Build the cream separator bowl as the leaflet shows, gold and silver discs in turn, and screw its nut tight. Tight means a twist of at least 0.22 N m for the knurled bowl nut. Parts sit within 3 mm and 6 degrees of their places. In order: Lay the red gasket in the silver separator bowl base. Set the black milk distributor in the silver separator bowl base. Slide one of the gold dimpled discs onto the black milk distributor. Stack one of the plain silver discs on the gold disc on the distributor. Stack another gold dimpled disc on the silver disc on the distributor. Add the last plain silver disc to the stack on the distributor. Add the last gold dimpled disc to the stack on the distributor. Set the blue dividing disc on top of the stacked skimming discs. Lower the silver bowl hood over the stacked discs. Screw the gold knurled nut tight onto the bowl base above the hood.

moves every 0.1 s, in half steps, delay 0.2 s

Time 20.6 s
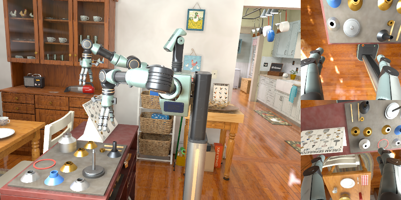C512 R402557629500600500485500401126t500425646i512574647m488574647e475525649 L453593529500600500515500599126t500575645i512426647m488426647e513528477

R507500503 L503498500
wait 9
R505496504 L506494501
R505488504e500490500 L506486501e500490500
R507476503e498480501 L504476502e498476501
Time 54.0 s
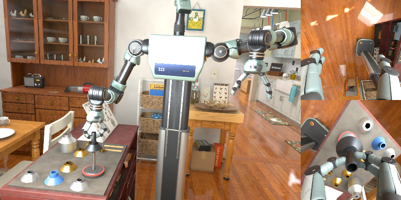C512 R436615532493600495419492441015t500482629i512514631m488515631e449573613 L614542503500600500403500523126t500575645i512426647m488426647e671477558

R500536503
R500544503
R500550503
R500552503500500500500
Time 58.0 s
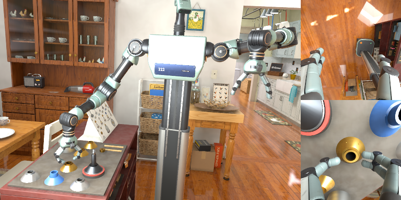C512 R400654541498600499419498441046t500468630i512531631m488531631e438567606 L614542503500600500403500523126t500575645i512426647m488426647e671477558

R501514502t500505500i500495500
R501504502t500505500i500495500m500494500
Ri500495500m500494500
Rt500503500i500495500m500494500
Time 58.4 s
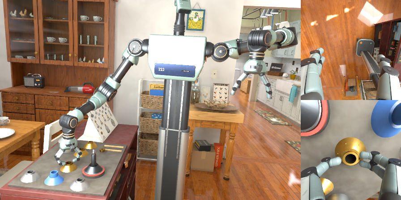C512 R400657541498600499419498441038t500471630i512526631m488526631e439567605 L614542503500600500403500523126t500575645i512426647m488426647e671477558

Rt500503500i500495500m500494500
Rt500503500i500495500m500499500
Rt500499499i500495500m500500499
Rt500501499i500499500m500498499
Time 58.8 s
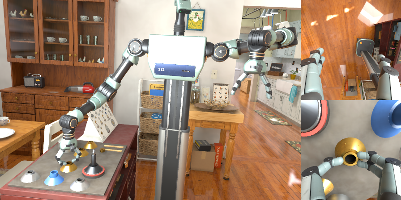C512 R400657541498600499419498441028t500475630i512520631m488520632e439567605 L614542503500600500403500523126t500575645i512426647m488426647e671477558

Rt500503498i500498498m500496498
Rt500506498i500497498m500495498
Rt500505498
Rt500506498i500496498m500494498
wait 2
R500496503
R501490502
R503472500
R506450501
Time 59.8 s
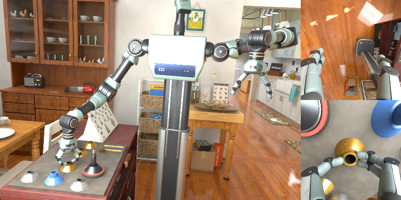C512 R400657541498600499419498441027t500475629i512519631m488520631e439567605 L614542503500600500403500523126t500575645i512426647m488426647e671477558

R516428498500500497500
R528414495
R539412492
R547416491502500499500i500495498
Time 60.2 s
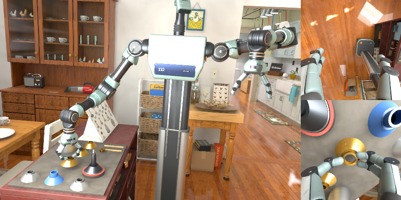C512 R402647541499600499419498441027t500475630i512519631m488520631e436566610 L614542503500600500403500523126t500575645i512426647m488426647e671477558

R556418489t500507497i500494497m500493497
R559422487502500496500
R566434485
R573446482
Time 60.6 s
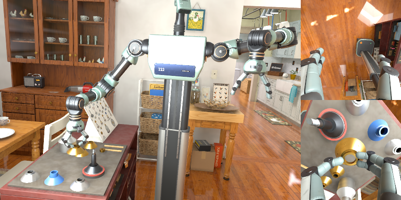C512 R410630539499600500419499441027t500475630i512518631m488520631e434564615 L614542503500600500403500523126t500575645i512426647m488426647e671477558

R574472484502500499500
R571498486i500495497m500494498
R555514488t500506498
R534518493500500497500i500496498
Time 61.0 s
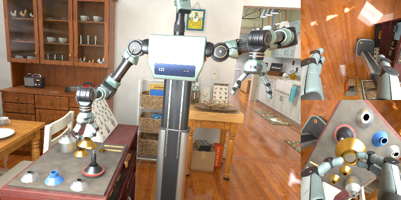C512 R427617534501600501419501441027t500475630i512518631m488520631e440568612 L614542503500600500403500523126t500575645i512426647m488426647e671477558

R516512498
Rm500495498
hold
hold
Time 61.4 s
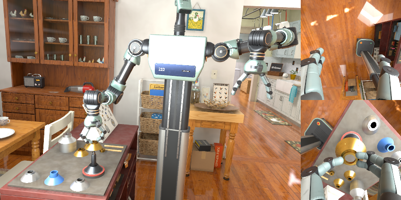C512 R435620532502600501419502441027t500475630i512518630m488520631e448573609 L614542503500600500403500523126t500575645i512426647m488426647e671477558

hold
hold
R500518500506500501500
R499538498508500501500
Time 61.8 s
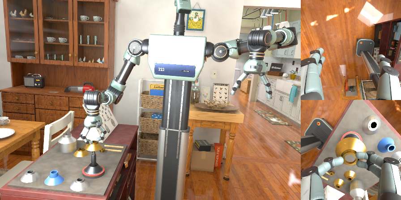C512 R436621532502600501419502441027t500475630i512518630m488520631e448573609 L614542503500600500403500523126t500575645i512426647m488426647e671477558

R500548500
R498548501502500499500
R500550503t500507496i500495497m500494498
R500548503
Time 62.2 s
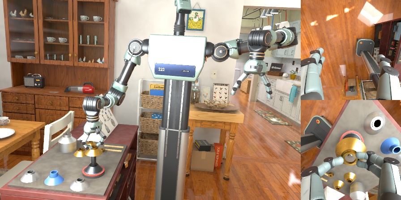C512 R435628532501600505419504441026t500475630i512518630m488520631e452574606 L614542503500600500403500523126t500575645i512426647m488426647e671477558

R500548503t500508496
R500548503t500507497i500495498
R501546502t500506497i500496498m500495498
R501542502t500507497i500495498m500494498
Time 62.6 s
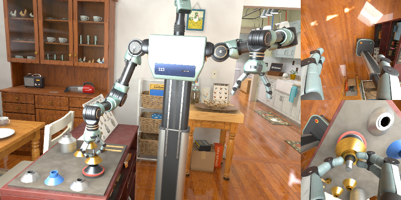C512 R435639532502600506419505441026t500475630i512518630m488520631e455575605 L614542503500600500403500523126t500575645i512426647m488426647e671477558

R498532501t500507496
R498520501t500506497i500496498m500495498
R500508503
R500502503
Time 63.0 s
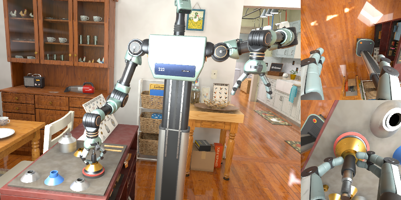C512 R435648532502600506419505441026t500475630i512518631m488520631e457576604 L614542503500600500403500523126t500575645i512426647m488426647e671477558

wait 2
Rt500505498i500497499m500496499
R500498503t500502500i500499500m500499500
R500496503t500499500i500501500m500501500
R502492499t500498500i500502500m500502500
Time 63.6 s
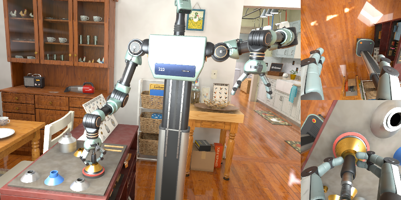C512 R435649532502600505419505441027t500475630i512518630m488520631e458576604 L614542503500600500403500523126t500575645i512426647m488426647e671477558

R507484483t500496500i500504500m500504500
R514482465t500491500i500511500m500511500
R517490458t500493500i500511500
R515500462t500496500m500507499
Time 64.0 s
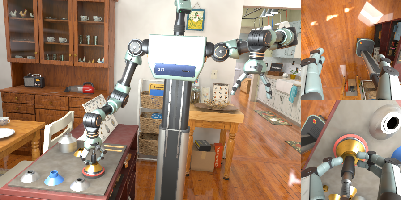C512 R436647529502600505419505441032t500472630i512521631m488522631e458576602 L614542503500600500403500523126t500575645i512426647m488426647e671477558

R509502479
Rt500501499
R500498503
hold
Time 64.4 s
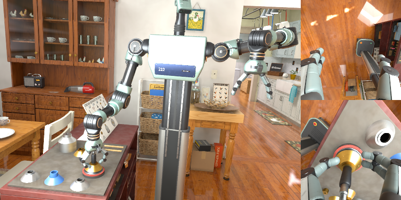C512 R439647523502600506419505441047t500467630i512530631m488531631e461576595 L614542503500600500403500523126t500575645i512426647m488426647e671477558

hold
hold
B503500500
B512501501
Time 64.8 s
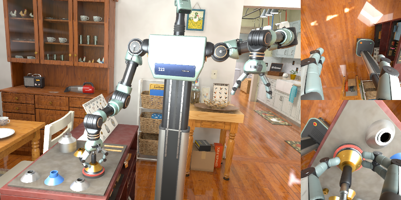C512 R439647523502600505419505441046t500468629i512531631m488531631e461576595 L614542503500600500403500523126t500575645i512426647m488426647e671477558

B525503501
B538504501
B548505502
B554505502
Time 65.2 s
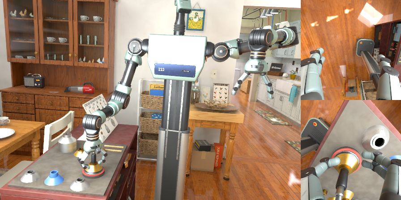C512 R439646519502600505419504441046t500468629i512531631m488531631e461576589 L614541500500600499403500523126t500575645i512426647m488426647e671477553

B556506502
B555505502
B551505502
B543504502
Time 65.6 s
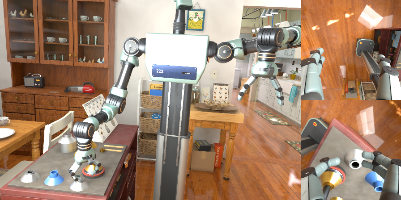C512 R436647494502600506420505441046t500468629i512531631m488531631e458576567 L611542475500600500403500523126t500575645i512426647m488426647e668477531

B532503502
B520502501
B508501500
hold
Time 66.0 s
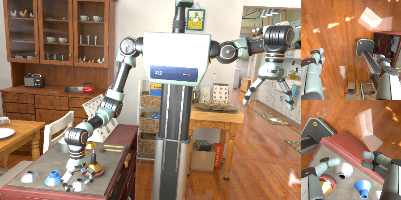C512 R434647473502600506420505440046t500468629i512531631m488531631e455576548 L609542455500600501402500522126t500575645i512426647m488426647e666478513

R500496507
hold
hold
hold
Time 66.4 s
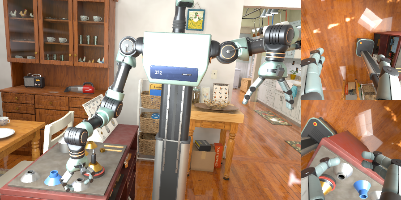C512 R434647474502600505420505440046t500468629i512531631m488531631e455576546 L609541456500600500402500522126t500575645i512426647m488426647e666478511

hold
hold
hold
hold
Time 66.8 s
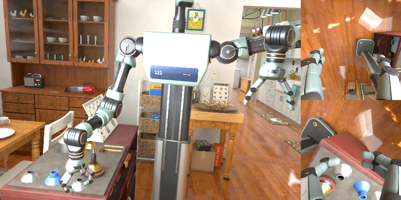C512 R434647472502600506420505440046t500468629i512531631m488531631e455576545 L609542455500600500402500522126t500575645i512426647m488426647e665477511

R476496518
R446494531
R421494544498500501500
R408494554
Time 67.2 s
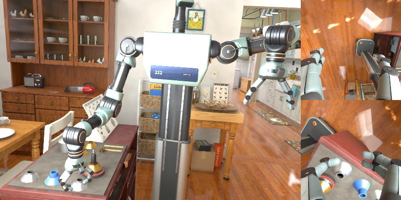C512 R431647475502600505420505440046t500468629i512531631m488531631e454576546 L609542456500600500402500522126t500575645i512426647m488426647e666477511

R403492557496500501500
R404490559
R402492558497500502500
R405496556
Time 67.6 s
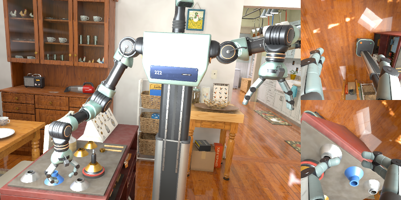C512 R411645486501600503420503440046t500468629i512531631m488531631e440571556 L609542455500600500402500522126t500575645i512426647m488426647e666477511

R405502556496500501500
R402508558
R405516556497500502500
R406522555
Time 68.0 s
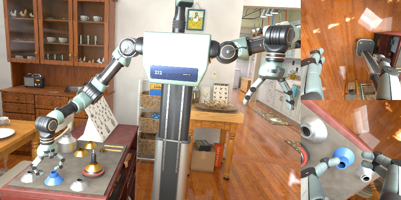C512 R390645498500600501420501440046t500468629i512531631m488531631e426563564 L609542456500600500402500522126t500575645i512426647m488426647e666477511

R414526552497500502500
R421526547
R440520536
R460514526
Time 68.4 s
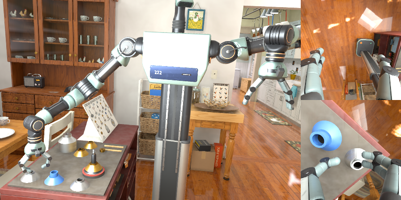C512 R372650509500600500420499440046t500468629i512531631m488531631e420557563 L609542456500600500402500522126t500575645i512426647m488426647e666477511

R481506514
hold
R501498502498500501500
hold
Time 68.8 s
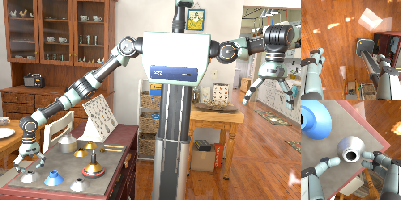C512 R362654514499600499420499440046t500468629i512531631m488531631e418556557 L609542455500600500402500522126t500575645i512426647m488426647e666477511

hold
hold
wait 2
R503496500
hold
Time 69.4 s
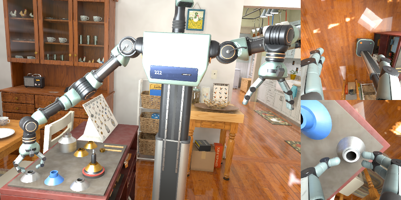C512 R362654514499600499420498440046t500468629i512531631m488531631e418556557 L609542456500600500402500522126t500575645i512426647m488426647e666477511

hold
hold
R500510503t500504500i500495500m500495500
R498520501501500502500
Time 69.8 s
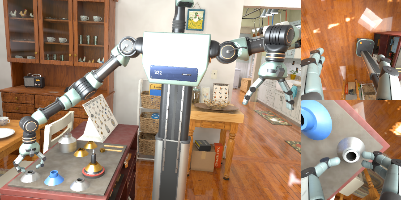C512 R363653514499600499420498440046t500468629i512531631m488531631e418556558 L609542456500600500402500522126t500575645i512426647m488426647e666477511

R500516497t500506500i500495500m500495500
Rt500505500i500495500m500495500
Ri500495500m500495500
Rt500502500i500495500m500495500
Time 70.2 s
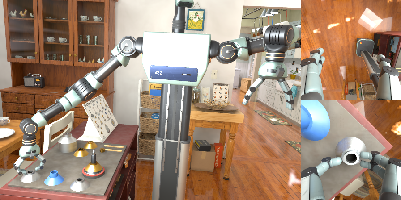C512 R362656514499600499420498440039t500471629i512527631m488527631e419556553 L609542456500600500402500522126t500575645i512426647m488426647e666477511

Rt500502500i500495500m500495500
Rt500503500i500495500m500495500
Rt500499500i500499500m500499500
Rt500501499i500498499m500498499
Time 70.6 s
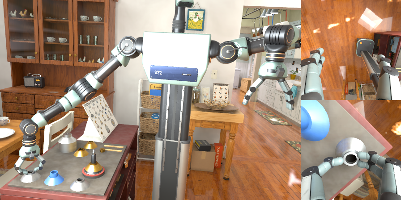C512 R362657514498600499420498440029t500475630i512521631m488521631e419556553 L609542456500600500402500522126t500575645i512426647m488426647e666477511

Rt500504498i500497498m500497498
Rt500506497i500495498m500495498
hold
Rt500507498i500494498m500494498
hold
R501496502
R500490503i500493497m500493497
R500468503
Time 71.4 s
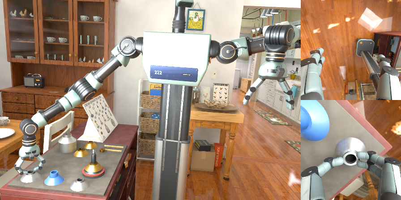C512 R362656514498600499420498440027t500476629i512520631m488520631e419556553 L609542456500600500402500522126t500575645i512426647m488426647e666477511

R500442503
R500416503
R502400503
R501396502
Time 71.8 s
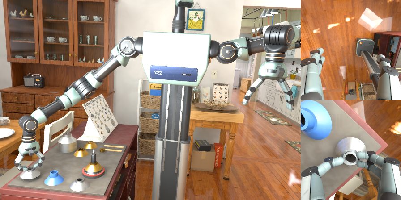C512 R362652514498600499420498440027t500476630i512519631m488520631e417555561 L609542455500600500402500522126t500575645i512426647m488426647e666477511

R503406500
R503428500
R503448500
R500474500
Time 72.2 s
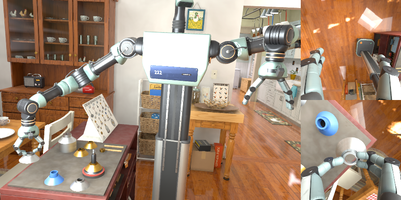C512 R362630514498600499420498440027t500475630i512519631m488520631e409542573 L609541456500600500402500522126t500575645i512426647m488426647e666477511

hold
hold
hold
B500500499
